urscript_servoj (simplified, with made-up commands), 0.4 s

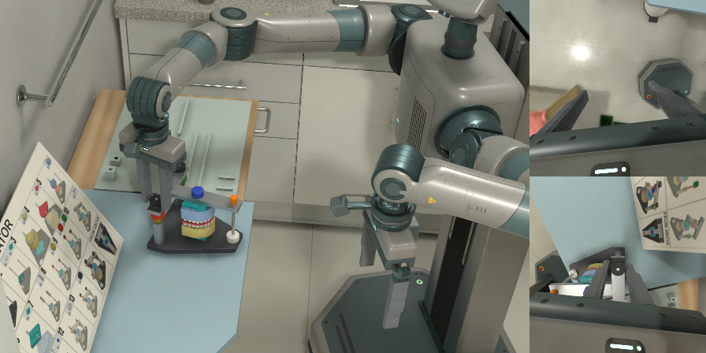R joints 97 -1 -86 57 -86 97 -172, 697 75 141, 0 0 -100, 78 -63 0, 36. L joints 18 114 1 123 120 -93 31, 355 487 254, 0 0 -100, 0 -100 0, 128. Torso joints 607. Base. Camera 757 1380 1319, -16 -74 -65, -98 19 3
right: servoj([1.7007, -0.0245, -1.5091, 0.9962, -1.4933, 1.6906, -3.0001])
right: rq_move(183)
left: servoj([0.3090, 1.9891, 0.0235, 2.1497, 2.0963, -1.6297, 0.5337])
left: rq_move(0)
set_torso([0.607])
set_base([0.000, 0.000, 0.0000])

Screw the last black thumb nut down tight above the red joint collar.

right: servoj([1.7006, -0.0178, -1.5086, 1.0100, -1.4953, 1.6851, -2.9772])
right: rq_move(255)
set_base([0.000, 0.000, -0.0003])
